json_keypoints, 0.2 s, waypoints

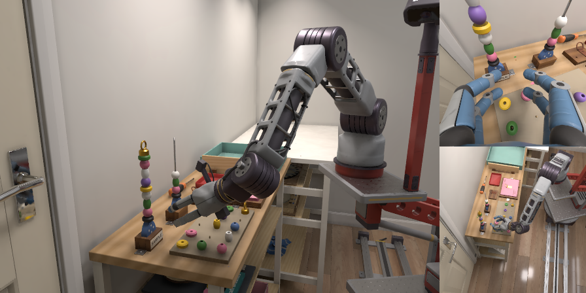R 912 306 875, 62 -57 -54, -68 -74 0, 36, tips 18 -26 146, 18 26 147, -18 27 147, -18 -27 147. Base. Camera 899 1131 1243, -9 -97 -24, -100 10 -1
{"arm": {"points": [838.1, 374.2, 940.5, 931.1, 326.6, 875.2, 893.2, 285.4, 875.1], "thumb": [18.4, -25.9, 146.5], "index": [18.4, 26.1, 146.6], "middle": [-18.4, 26.5, 146.6], "ring": [-18.4, -26.7, 146.5]}, "base": [0.0, 0.0, 0.000]}

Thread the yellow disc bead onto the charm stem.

{"arm": {"points": [844.2, 396.3, 932.4, 936.0, 346.3, 867.2, 896.9, 306.3, 866.9], "thumb": [18.4, -25.7, 146.6], "index": [18.4, 25.7, 146.6], "middle": [-18.4, 26.2, 146.5], "ring": [-18.4, -26.0, 146.5]}, "base": [0.1, 0.1, 0.000]}
